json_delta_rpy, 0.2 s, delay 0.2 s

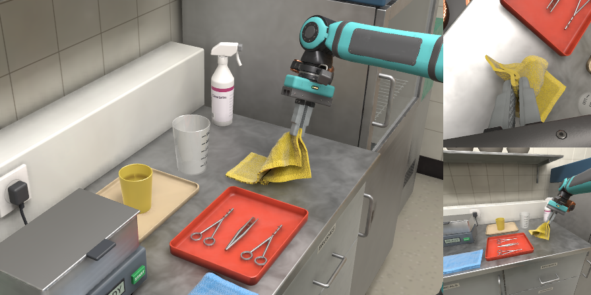R 479 -61 133, 1 45 -89, 62 70 36, 7. Camera -27 1155 829, 44 -75 -49, -86 -51 1

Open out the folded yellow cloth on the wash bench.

{"arm": {"position": {"x": -9.5, "y": 4.0, "z": -10.4}, "rotation": {"roll": 1.4, "pitch": 3.5, "yaw": -5.9}}}
